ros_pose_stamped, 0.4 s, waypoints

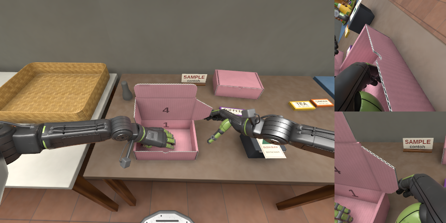R 433 -155 118, -1 70 -72, 100 1 -1, 96, tips 15 -12 123, 20 107 124, 4 107 126, -13 107 121, -28 104 102. L 409 37 13, 28 -2 -96, 1 100 -2, 96, tips 14 14 122, 21 -108 123, 3 -106 125, -13 -107 122, -28 -103 103. Base. Head 0 49. Camera 99 -1 594, 66 0 -75, 0 -100 0
right_pose: {position: {x: 0.4335, y: -0.1550, z: 0.1180}, orientation: {x: -0.655, y: -0.655, z: -0.261, w: 0.272}}
right_gripper: {position: 0.0960}
right_thumb: {thumb_x: 0.0151, thumb_y: -0.0121, thumb_z: 0.1229}
right_index: {index_x: 0.0204, index_y: 0.1065, index_z: 0.1239}
right_middle: {middle_x: 0.0035, middle_y: 0.1065, middle_z: 0.1255}
right_ring: {ring_x: -0.0128, ring_y: 0.1069, ring_z: 0.1213}
right_little: {little_x: -0.0278, little_y: 0.1045, little_z: 0.1019}
left_pose: {position: {x: 0.4091, y: 0.0372, z: 0.0131}, orientation: {x: 0.006, y: 0.990, z: -0.011, w: 0.141}}
left_gripper: {position: 0.0960}
left_thumb: {thumb_x: 0.0141, thumb_y: 0.0141, thumb_z: 0.1223}
left_index: {index_x: 0.0210, index_y: -0.1078, index_z: 0.1232}
left_middle: {middle_x: 0.0034, middle_y: -0.1062, middle_z: 0.1246}
left_ring: {ring_x: -0.0126, ring_y: -0.1070, ring_z: 0.1217}
left_little: {little_x: -0.0281, little_y: -0.1034, little_z: 0.1028}
base: {forward: 0.0000, left: 0.0000, turn_left: 0.000}
head: {pan: 0.002, tilt: 0.850}

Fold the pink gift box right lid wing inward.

right_pose: {position: {x: 0.4015, y: -0.1281, z: 0.1131}, orientation: {x: -0.658, y: -0.652, z: -0.263, w: 0.270}}
right_thumb: {thumb_x: 0.0151, thumb_y: -0.0123, thumb_z: 0.1235}
right_index: {index_x: 0.0218, index_y: 0.1045, index_z: 0.1243}
right_middle: {middle_x: 0.0035, middle_y: 0.1063, middle_z: 0.1256}
right_ring: {ring_x: -0.0127, ring_y: 0.1071, ring_z: 0.1213}
right_little: {little_x: -0.0277, little_y: 0.1049, little_z: 0.1026}
left_pose: {position: {x: 0.4091, y: 0.0392, z: 0.0046}, orientation: {x: 0.007, y: 0.990, z: -0.005, w: 0.139}}
left_gripper: {position: 0.0908}
left_thumb: {thumb_x: 0.0170, thumb_y: 0.0095, thumb_z: 0.1241}
left_index: {index_x: 0.0228, index_y: -0.1048, index_z: 0.1240}
left_middle: {middle_x: 0.0044, middle_y: -0.1062, middle_z: 0.1256}
left_ring: {ring_x: -0.0125, ring_y: -0.1071, ring_z: 0.1217}
left_little: {little_x: -0.0284, little_y: -0.1048, little_z: 0.1024}
base: {forward: 0.0001, left: 0.0000, turn_left: 0.000}
